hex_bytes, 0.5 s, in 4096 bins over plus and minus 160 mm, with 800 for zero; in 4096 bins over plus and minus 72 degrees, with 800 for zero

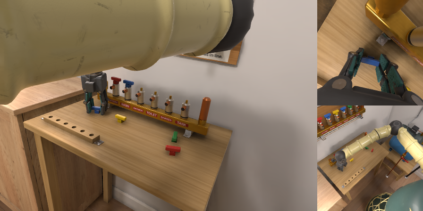R -219 346 710, 2 99 12, 99 -1 -10, 45. Camera 1131, 4 40 91, 100 -9 0

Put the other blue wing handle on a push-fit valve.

7929DE5627F8803838ADD
